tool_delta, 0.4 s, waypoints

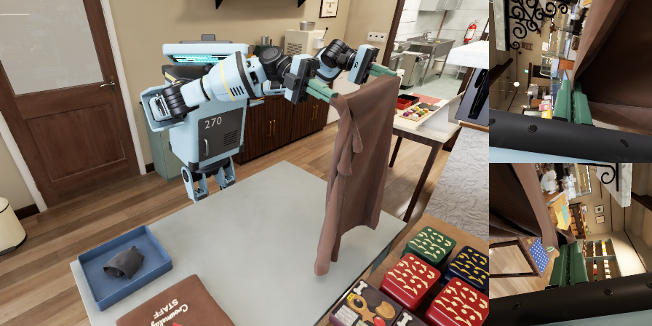R 198 188 618, 56 19 -81, 11 -98 -15, 2. L 442 190 830, 64 18 -75, -11 98 14, 3. Base. Camera 1649, 0 51 86, 100 0 0

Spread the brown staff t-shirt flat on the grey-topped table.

R500500500500500500498 L500500500500500500497 B500500500
